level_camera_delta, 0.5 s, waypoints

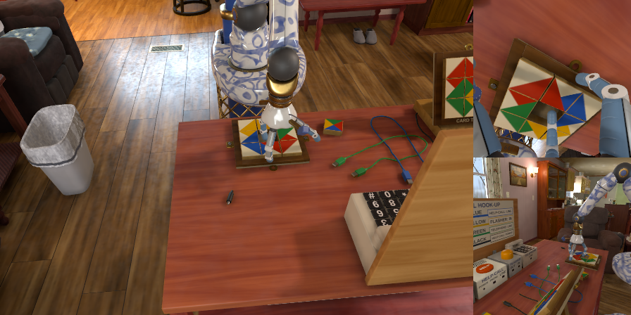R 88 613 679, -1 100 1, -100 -1 -7, 126, tips 0 -112 126, 44 25 147, -44 25 147. Base. Camera 1426, -3 69 72, 100 4 0

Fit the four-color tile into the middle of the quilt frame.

R515464510500489500501t500501500i500500500m499500500 B500500500
